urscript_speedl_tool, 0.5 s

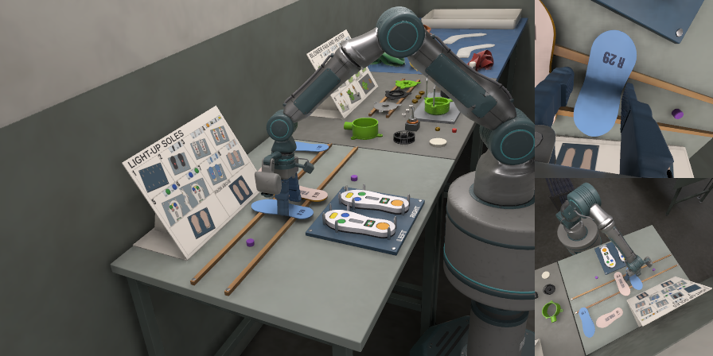R -31 765 1266, -7 99 -14, -43 -16 -89, 72. Base. Camera 1594, -5 46 89, 99 10 0

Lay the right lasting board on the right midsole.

speedl(in_tool([-0.001, -0.001, 0.010, 0.00, 0.00, 0.00]), a=5)
rq_move(51)
set_base([0.000, 0.000, 0.000])
